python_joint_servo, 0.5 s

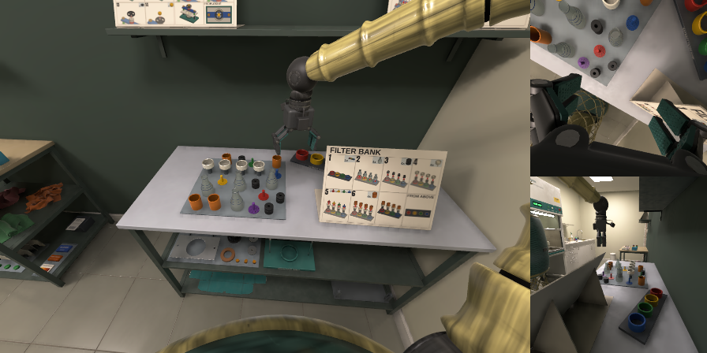R joints 152 32 26 111 -45 -62 38, 673 -236 283, 0 0 -100, 0 -100 0, 112. Torso joints 636. Base. Head -12 40. Camera 133 -18 644, 75 -16 -65, -21 -98 0
arm.servo_j([2.652, 0.554, 0.459, 1.934, -0.785, -1.083, 0.656])
arm.gripper.move(0.112)
torso.move(0.636)
base.move(0.000, 0.000, 0.000)
head.move(-0.210, 0.703)

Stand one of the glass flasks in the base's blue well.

arm.servo_j([2.630, 0.542, 0.462, 1.918, -0.785, -1.073, 0.653])
arm.gripper.move(0.072)
head.move(-0.223, 0.700)
